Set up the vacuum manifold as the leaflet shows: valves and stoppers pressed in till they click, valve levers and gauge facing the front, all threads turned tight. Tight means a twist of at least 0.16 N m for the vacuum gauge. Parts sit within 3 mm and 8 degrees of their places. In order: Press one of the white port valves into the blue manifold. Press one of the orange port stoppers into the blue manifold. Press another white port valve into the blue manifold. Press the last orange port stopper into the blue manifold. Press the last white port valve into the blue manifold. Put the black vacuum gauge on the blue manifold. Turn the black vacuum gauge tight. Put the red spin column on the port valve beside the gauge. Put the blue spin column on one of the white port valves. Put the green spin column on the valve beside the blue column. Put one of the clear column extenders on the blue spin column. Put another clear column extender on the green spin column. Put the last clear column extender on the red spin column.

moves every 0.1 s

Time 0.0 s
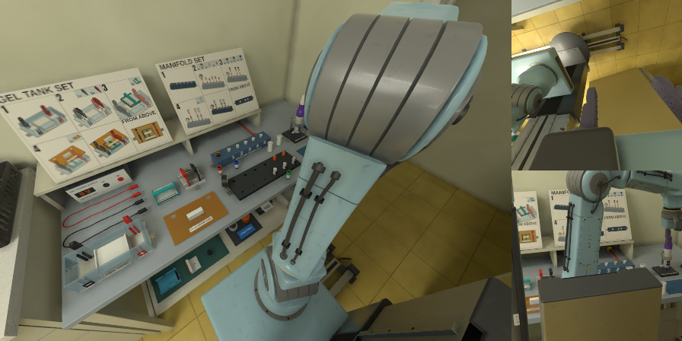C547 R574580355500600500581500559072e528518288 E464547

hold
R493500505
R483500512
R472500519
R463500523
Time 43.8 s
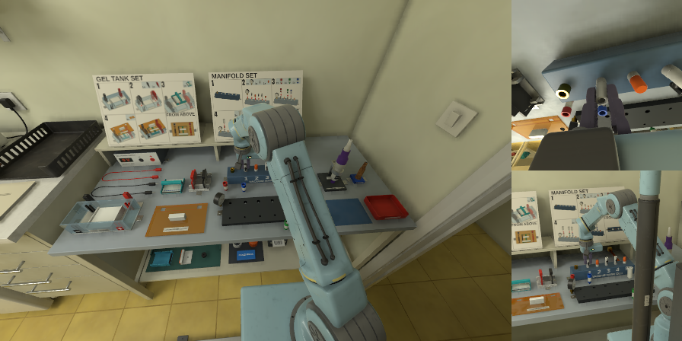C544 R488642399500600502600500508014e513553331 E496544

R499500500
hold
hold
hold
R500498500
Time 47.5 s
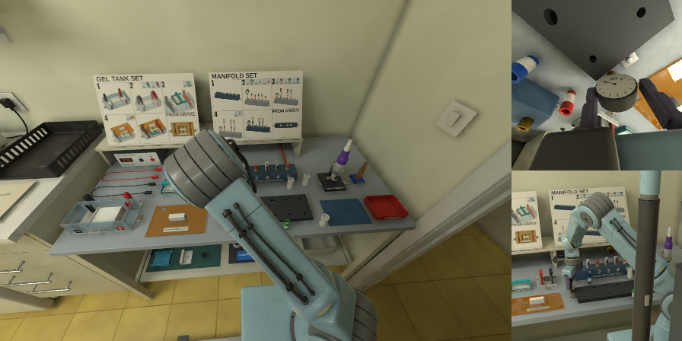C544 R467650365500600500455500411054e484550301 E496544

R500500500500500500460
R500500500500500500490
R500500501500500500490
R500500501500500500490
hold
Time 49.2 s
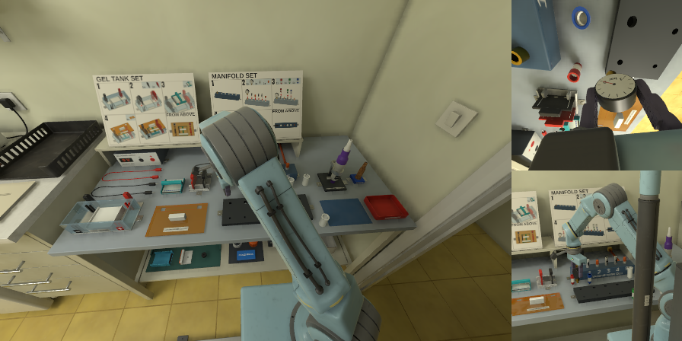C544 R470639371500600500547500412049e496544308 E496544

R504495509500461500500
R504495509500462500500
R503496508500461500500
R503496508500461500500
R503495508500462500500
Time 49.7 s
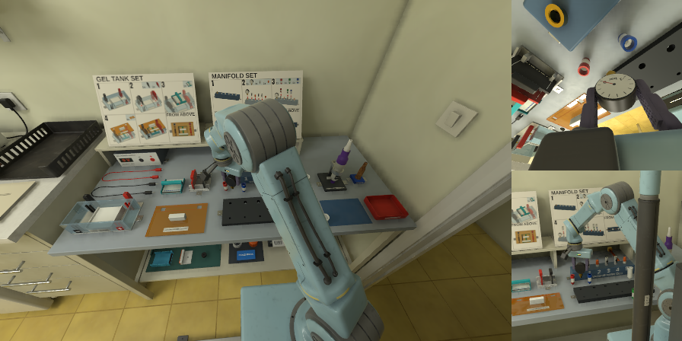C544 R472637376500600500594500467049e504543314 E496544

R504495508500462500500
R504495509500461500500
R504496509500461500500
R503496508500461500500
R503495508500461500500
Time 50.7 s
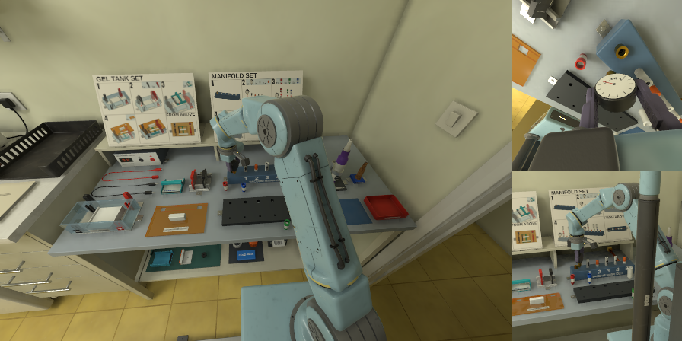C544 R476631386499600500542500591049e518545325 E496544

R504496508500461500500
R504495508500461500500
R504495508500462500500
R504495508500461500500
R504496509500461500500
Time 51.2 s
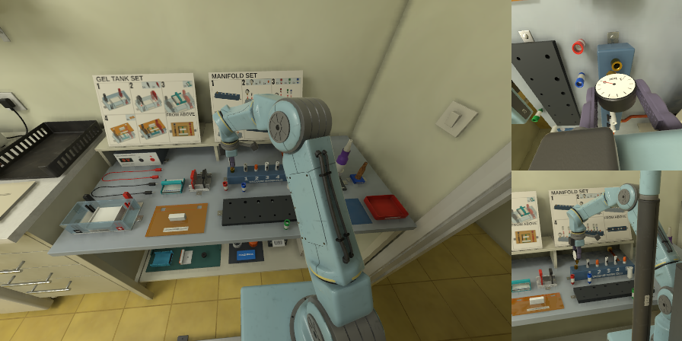C544 R478629390500600499470500595049e523547329 E496544

R503496509500461501500
R503495509500461501500
R504495508500461500500
R504495508500462500500
R503496509500462501500
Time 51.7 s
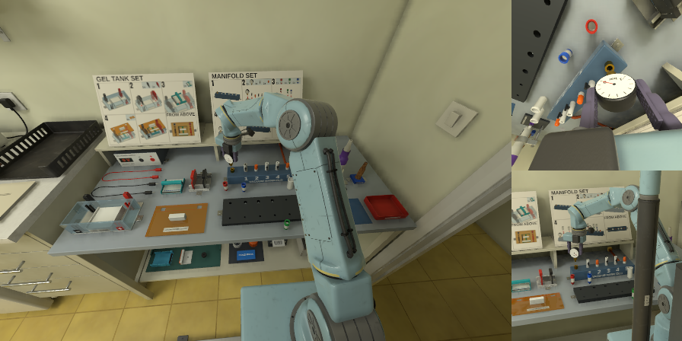C544 R480627395500600500414500551049e528550334 E496544

R503496508500462501500
R503498508500464500500
R502502506500472500500
R502506504500481500500
R501507502500490500500
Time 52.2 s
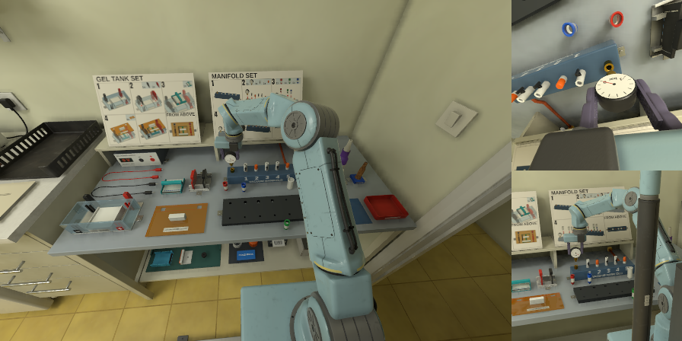C544 R481627398500600500400500501049e532553338 E496544

R500506500
R500503500
R500501500
hold
hold
hold
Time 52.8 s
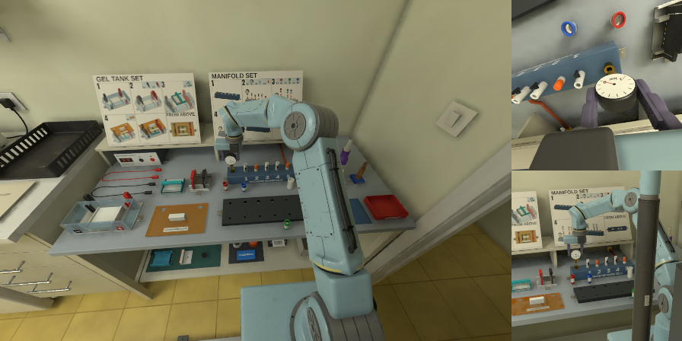C544 R481629398500600500400500500049e532554338 E496544

R500505502
R500509504
R500510504501500501500
R500508502
R500507500500500500500
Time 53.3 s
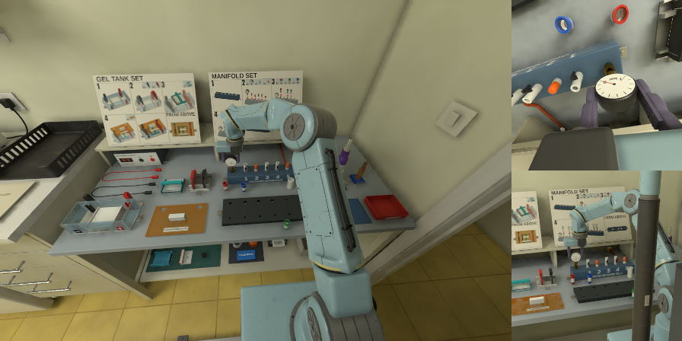C544 R481633399499600500400499500049e532556340 E496544

R500507500
R500507500
R500505501501502500500
R499501499501512500500
R499500497501524500500
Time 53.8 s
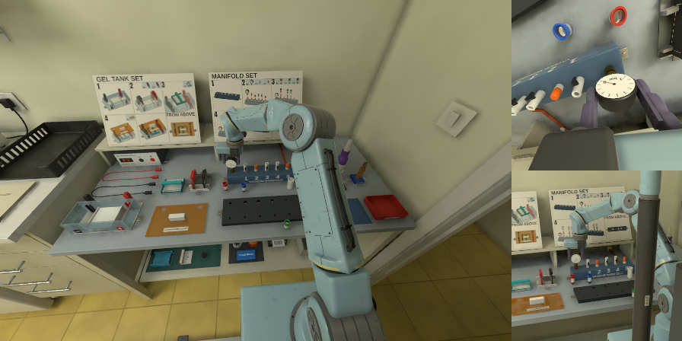C544 R481634398499600500401499512049e531556340 E496544

R497500495501537500500
R496500493501546500500
R494500494501550500500
R493500495501551500500
R491500496501552500500
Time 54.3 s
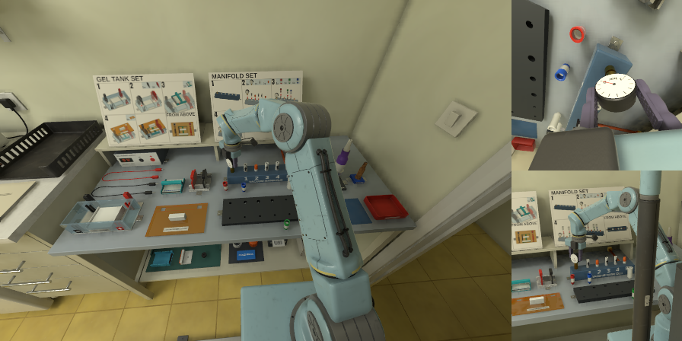C544 R478635394499600500445500583049e526552335 E496544

R490500498501554500500
R489500500501554500500
R489500503501555500500
R489500505501556500500e476503493
R490500507501555500500
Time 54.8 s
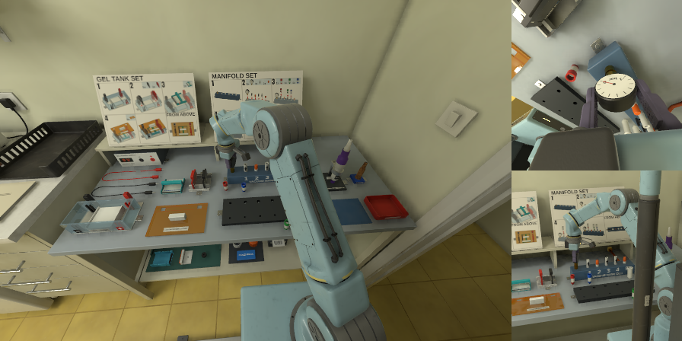C544 R473635393499600500533500594049e516551331 E496544

R491500510501556500500
R493499512501556500500
R495499513501556500500
R497499514501555500500
R499499514501555500500
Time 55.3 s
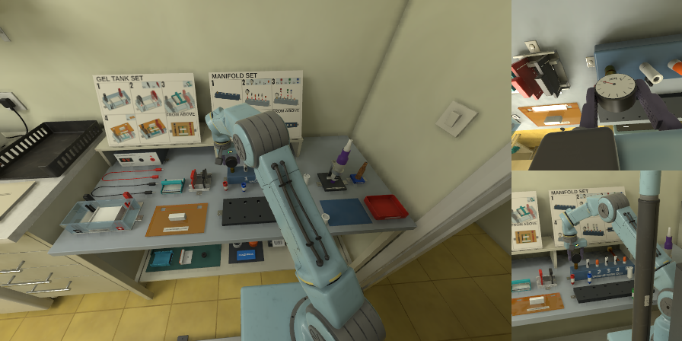C544 R469635398500600500600500508049e505556329 E496544

R502499514501555500500
R504499514501555500500
R507499513500556500500
R509499512501557500500
R510498510501556500500
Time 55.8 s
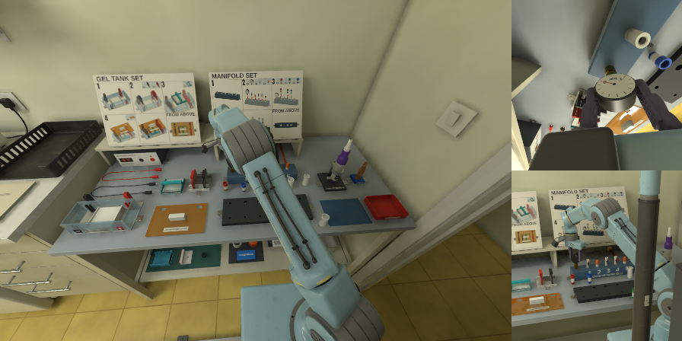C544 R471635403500600500556500417049e499561330 E496544

R511498508501556500500
R512498505501555500500
R512498503501556500500
R512498500500556500500
R511498498500556500500
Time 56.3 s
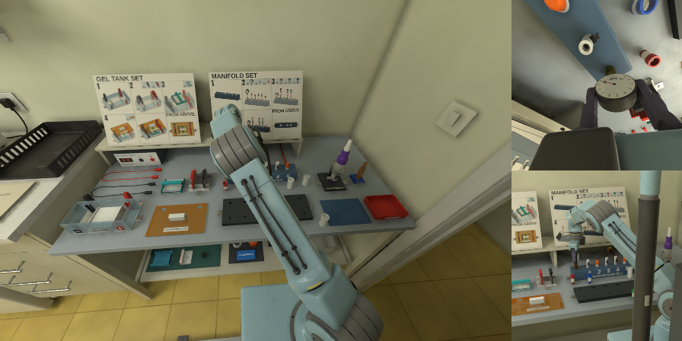C544 R477635404500600500467500406049e493563328 E496544

R510498496501556500500
R509498494500557501500
R507498493500557501500
R504497493501551501500
R502497495501540501500
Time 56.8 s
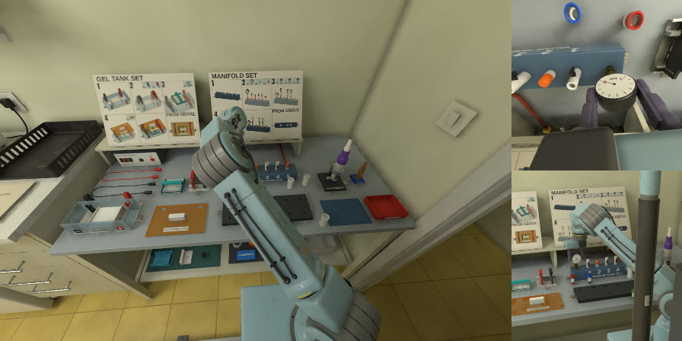C544 R481635400500600500401500484049e486564322 E496544

R501497498501526501500
hold
R500497502
hold
hold
R501497503501501500510
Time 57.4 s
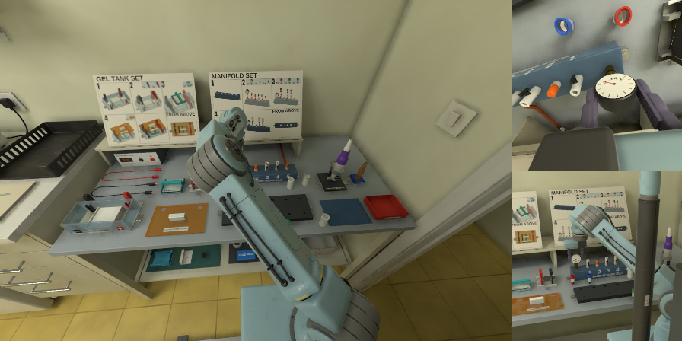C544 R481635399500600500400500499049e483565320 E496544

R502497503501501500511
hold
R500499500500501501500
hold
R500500500500500500505
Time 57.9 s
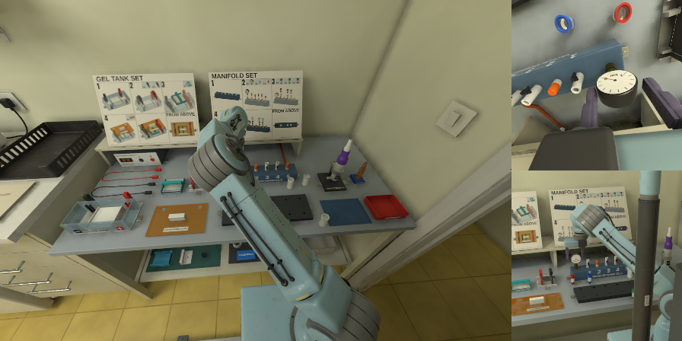C544 R481635399499600500400499500062e484565320 E496544

R503500500e498502500
R505500500500498500500
R504500503500489500500
R501500507500476500500
R497500511500462499500
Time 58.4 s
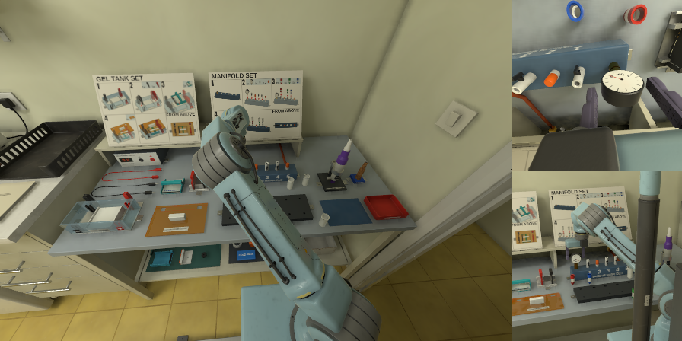C544 R482635401499600500402499482065e485564322 E496544

R495500512500450499500
R492500512500445500500
R490500511500444500500
R487500508500446500500
R486500505500446500500
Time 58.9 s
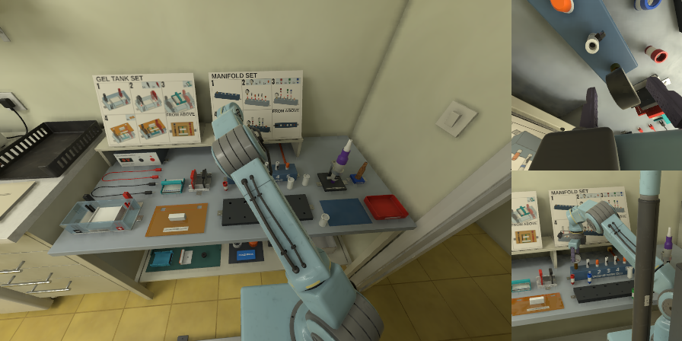C544 R477634407500600500472500404065e494564329 E496544

R486500502500445499500
R485500499500445499500
R485501496500444500500
R487501493500445500500
R489500490500445499500
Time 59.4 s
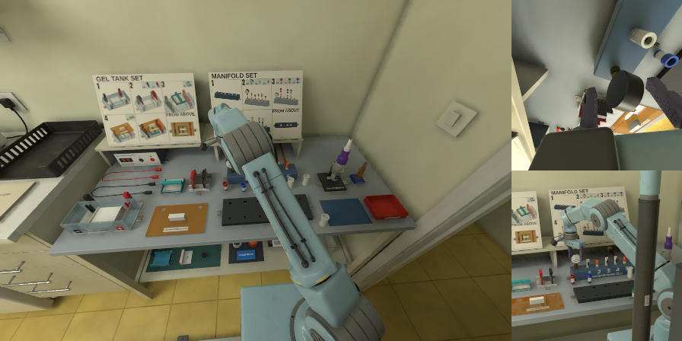C544 R469635405500600501569501428065e498563331 E496544

R490500488500444499500
R493500487500445500500
R496501485500445500500
R500500485500445500500
R502500485500445499500
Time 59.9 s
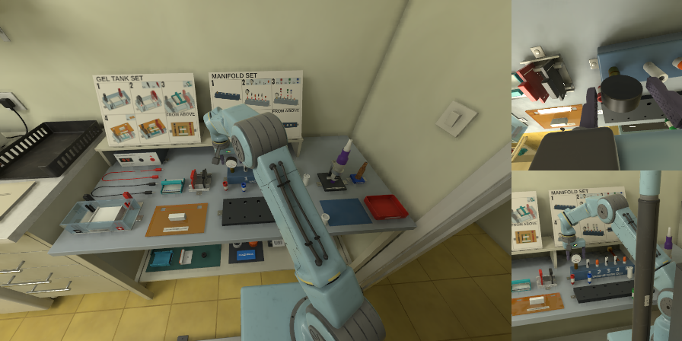C544 R467635397500600501597500524065e504557330 E496544

R506500486500444499500
R508500487500445500500
R511500490500445500500
R513500492500445499500
R514500494500445499500
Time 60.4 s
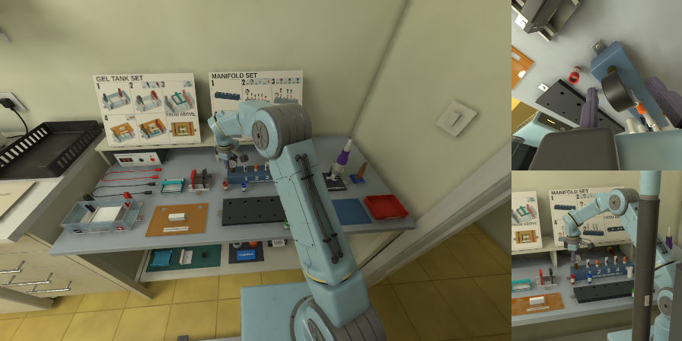C544 R473635392500600501529499596065e515551330 E496544

R514500497500447500500
R515500501500447500500
R515500504500447500500
R512501506499449500500
R511501508499450500500
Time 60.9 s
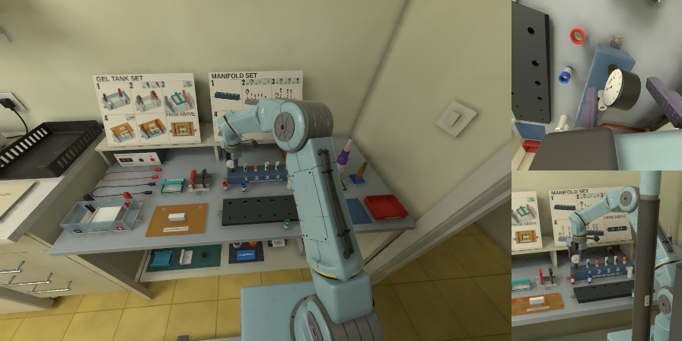C544 R480635393499600500436499577065e526551334 E496544

R509500510500450500500
R507500512500449500500
R504500511500454500500e514512514
R503500510500463500500e512511512
R500500507500475500493
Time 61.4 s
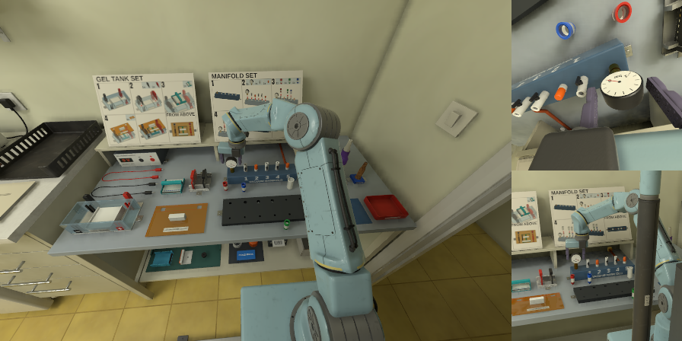C544 R483635398499600500401499510065e534556340 E496544

R494501503
R493500501500498500460
R496499500500500500460
R498500500500500500460
R499500500500500500490
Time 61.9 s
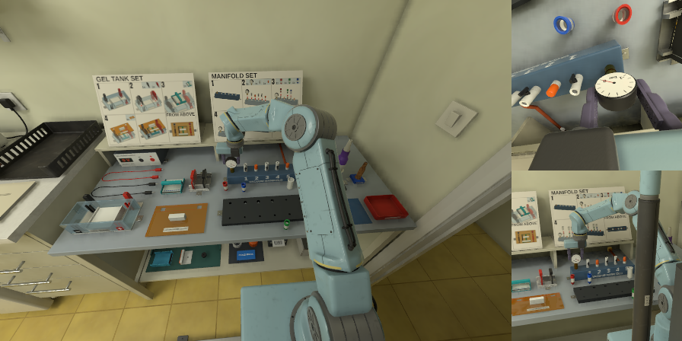C544 R481635399499600500400499500049e533558341 E496544

R499500500500500500490
R499500500500500500490
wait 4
R499500497500512500500
R499500495500525500500
R497500493500537500500e487489488
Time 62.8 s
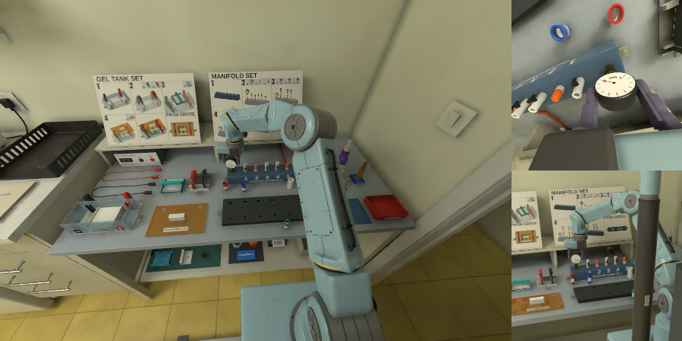C544 R481635399499600500401499512049e532556340 E496544

R496500491500546500500e483487485
R493500492500551500500
R492500493500551500500
R490500495501552500500
R489500497501552500500
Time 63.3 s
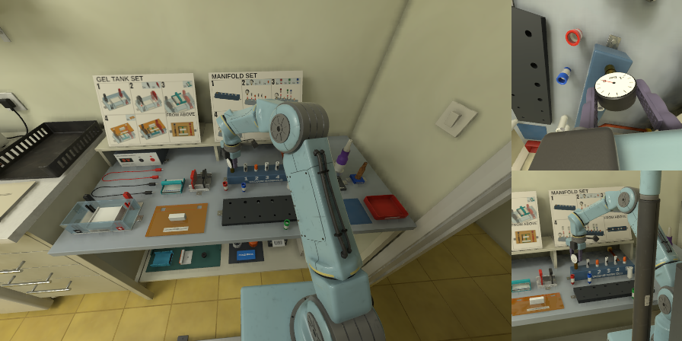C544 R478635394499600500454499589049e524551334 E496544

R488500500501554500500
R487500502501555500500
R487500505501556501500
R488499508501555501500
R489499510501555500500
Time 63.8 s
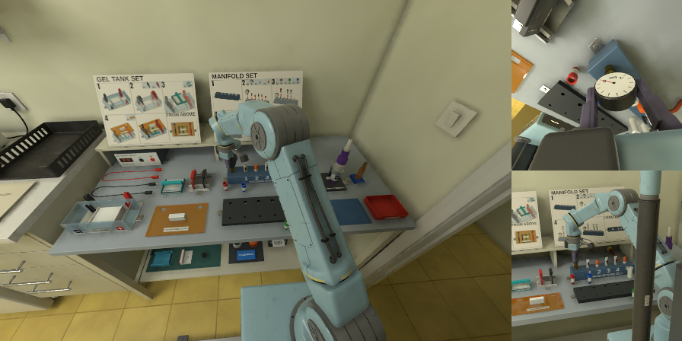C544 R472635393500600500552500585049e513552330 E496544

R491499513501556500500
R493499514501556500500
R496499516502555500500
R499499516502554500500
R502499516502555500500
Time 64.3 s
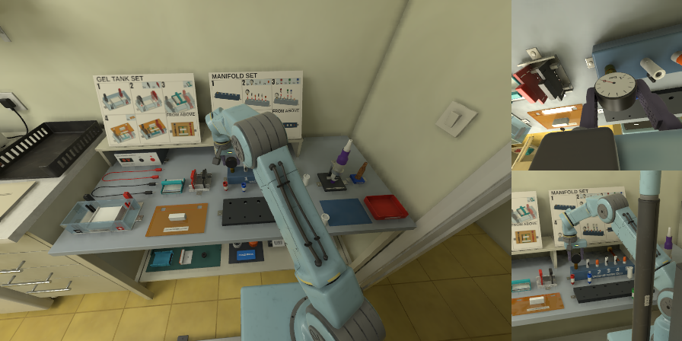C544 R469635398500600500600500497049e504557330 E496544

R504499516501556500500
R507498515501555500500
R509498513501555500500
R511498511501555499500
R513498509501556499500
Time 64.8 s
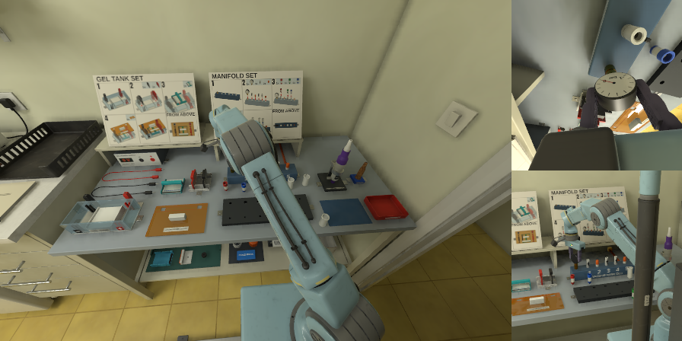C544 R471635404500600500548500412049e498562330 E496544

R514498506501556499500
R514498503501556499500
R514498501500556500500
R513498498500556500500
R512498496500556500500
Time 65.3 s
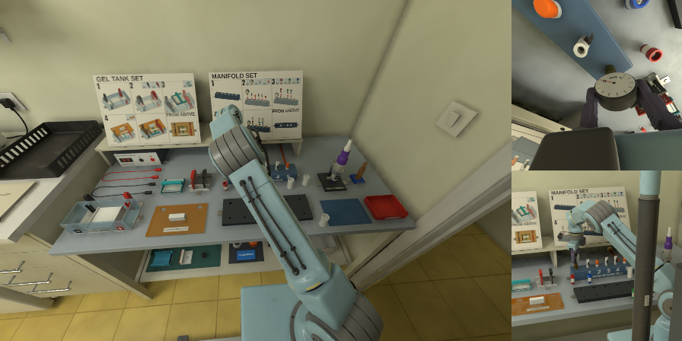C544 R477636404499600500457500410049e492563327 E496544

R510498493500556500500
R508497492500556500500
R505497492500549500500
R503497493500539500500
R501497496500524500500
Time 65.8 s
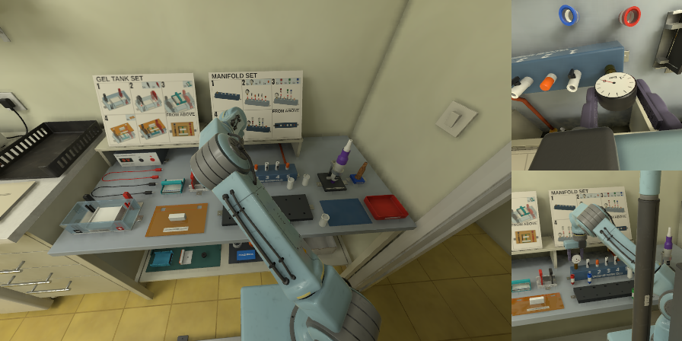C544 R481636400500600500400500490049e484565321 E496544

R501497499500511500500
hold
hold
R501497501500500501510
R501497501500500501511
